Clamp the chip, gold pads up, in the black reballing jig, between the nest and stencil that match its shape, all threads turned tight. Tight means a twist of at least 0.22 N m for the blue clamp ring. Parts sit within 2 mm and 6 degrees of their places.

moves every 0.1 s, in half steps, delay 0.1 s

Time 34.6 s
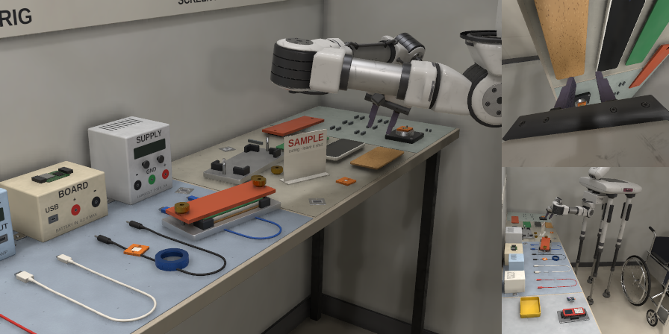C519 R577608633489594532407479531042e521550551

R432500390460482489500
R433500391463482489500
R433500391467482487500
R433500391473482486504e514504386
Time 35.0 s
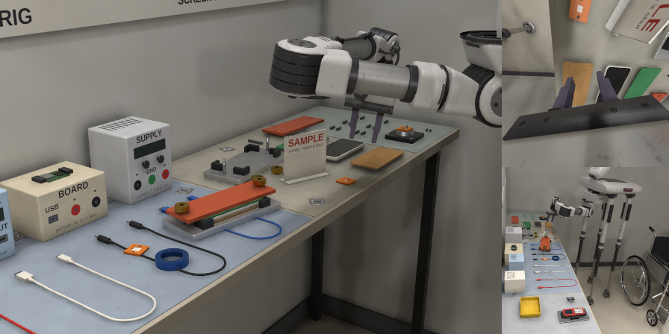C519 R565608614494599511403491523042e521549530

R435500392480482487500e525502379
R435500395485482490500e533502378
R435500395492484494500e547506374
R435500395497484498503e557514377
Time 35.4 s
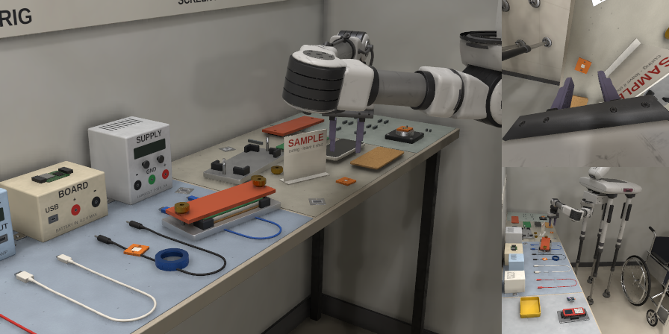C519 R551608592500600501401500511046e528550504

R438504397497484500500e562518383
R442512406497484500500e564516397
R453532421499488502500
R464550443500490500500
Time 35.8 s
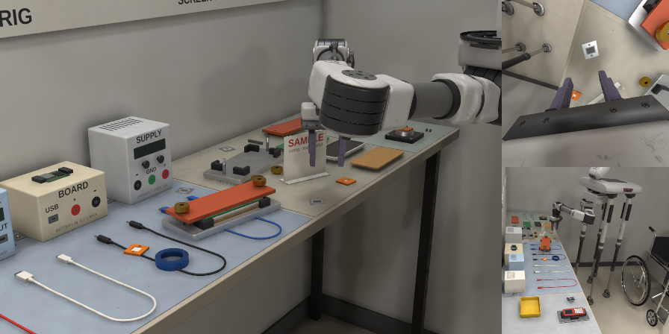C519 R539611573500600500400500501049e541555482

R479556468
R492548488
R500536497499500502500
R500526500
